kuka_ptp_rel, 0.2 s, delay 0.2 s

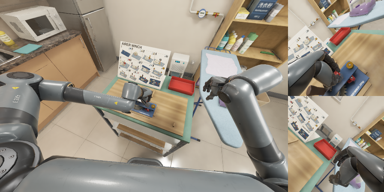R joints 2 44 1 143 31 -101 42, 461 -297 231, 1 1 -100, 99 -17 1, 38, tips 17 19 124, 26 74 125, 6 74 125, -13 40 66. L joints 67 59 -92 128 28 -55 75, 479 17 98, 0 0 -100, -86 51 0, 10, tips 17 -30 124, 24 -54 124, 6 -59 124, -14 -43 56. Torso joints 727. Camera 125 6 615, 61 5 -79, 8 -100 0

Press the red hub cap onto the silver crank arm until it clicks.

R: GRIP(38.3)
L: PTP_REL {A1 -0.52, A2 -0.35, A3 -0.15, A4 -0.47, A5 -0.66, A6 0.18, A7 0.11}
L: GRIP(0.1)
